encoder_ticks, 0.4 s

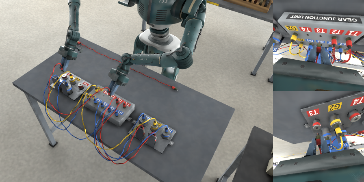R joints 79 67 -112 100 36 -35 68, 532 -368 97, 63 -1 -77, 0 100 -1, 16. L joints 78 18 -107 96 33 -62 87, 531 3 110, 62 -13 -77, 21 98 0, 16. Torso joints 492. Base. Camera 1171 571 1069, -57 -35 -74, -55 83 3
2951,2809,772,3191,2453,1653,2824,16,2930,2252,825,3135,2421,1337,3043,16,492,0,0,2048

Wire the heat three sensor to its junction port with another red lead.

2924,2795,778,3170,2427,1665,2846,0,2911,2249,820,3122,2401,1346,3049,0,492,0,0,2048
